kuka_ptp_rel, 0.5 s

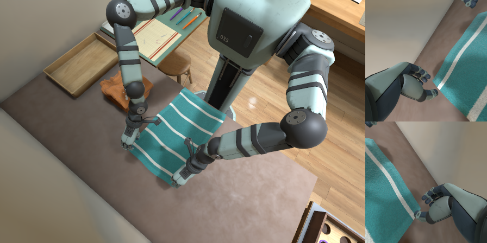R joints 94 21 51 84 29 23 -40, 597 -104 846, 3 1 -100, 98 19 3, 30, tips 13 18 104, 18 60 105, 3 61 105, -11 61 102. L joints 103 19 35 91 21 23 -29, 580 136 846, 2 0 -100, -99 15 -2, 30, tips 12 -18 105, 18 -60 105, 4 -61 105, -11 -61 102. Torso joints 779. Base. Camera 651 145 1616, -32 -18 -93, -63 78 7

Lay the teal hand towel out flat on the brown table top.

R: PTP_REL {A1 -3.39, A2 -2.82, A3 1.49, A4 -7.78, A5 -0.52, A6 -2.15, A7 -1.90}
R: GRIP(30.6)
L: PTP_REL {A1 -2.99, A2 -2.43, A3 0.42, A4 -6.50, A5 -0.38, A6 -2.20, A7 0.19}
L: GRIP(29.6)
